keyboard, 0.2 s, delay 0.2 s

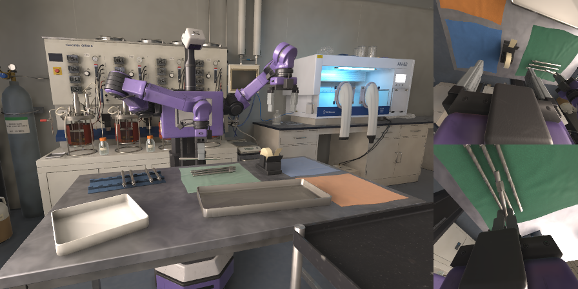R -67 253 986, -1 100 0, 6 0 -100, 9. L 267 49 972, 0 100 0, -96 0 -29, 94. Base. Camera 330, 0 20 98, 100 0 0

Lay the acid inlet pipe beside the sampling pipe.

R> d10 f12 w4 q3 x9
